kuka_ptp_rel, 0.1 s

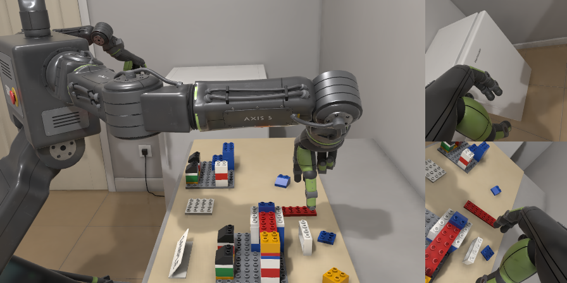R joints 73 98 -72 55 128 -94 -91, 286 -663 959, 0 1 -100, 63 78 0, 84, tips 14 -3 124, 23 96 126, 6 96 126, -10 40 66, -22 39 59. L joints 91 83 -84 132 66 -72 54, 418 302 972, 0 1 -100, -100 -1 0, 42, tips 15 -18 124, 23 -75 125, 6 -75 125, -10 -40 66, -22 -39 59. Torso joints 376. Base. Camera -218 -1098 1312, 53 76 -36, 81 -59 -5

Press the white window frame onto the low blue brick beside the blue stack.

R: PTP_REL {A1 0.00, A2 0.03, A3 0.00, A4 0.05, A5 0.01, A6 0.01, A7 0.01}
R: GRIP(83.9)
L: GRIP(41.7)
SET_base({forward -0.2, left 0.0, turn_left 0.84})
